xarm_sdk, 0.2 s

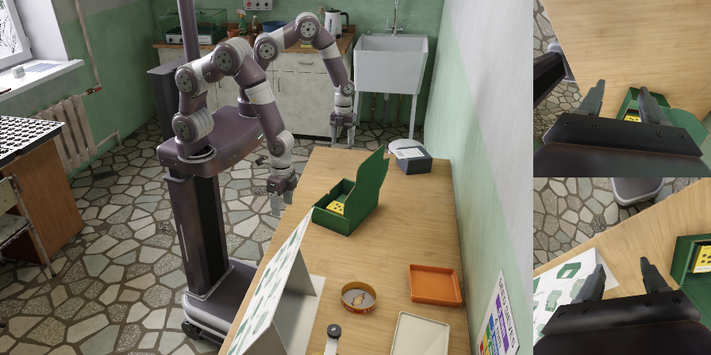R 377 -188 183, -1 0 -100, 6 100 0, 62. L 384 327 171, 6 -13 -99, 100 -3 6, 59. Base. Camera 891 -1124 947, -44 73 -52, 87 49 -5
right.set_servo_cartesian([377.2, -188.1, 183.0, -179.9, -0.6, 176.3])
right.set_gripper_position(559)
left.set_servo_cartesian([383.9, 326.8, 171.2, 176.5, 7.6, 87.7])
left.set_gripper_position(532)
base.move(0.0, 0.0, 0.0)

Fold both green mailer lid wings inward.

right.set_servo_cartesian([393.1, -171.5, 183.5, -180.3, -0.1, 187.2])
left.set_servo_cartesian([405.3, 285.1, 196.9, 171.8, 6.1, 86.1])
left.set_gripper_position(577)
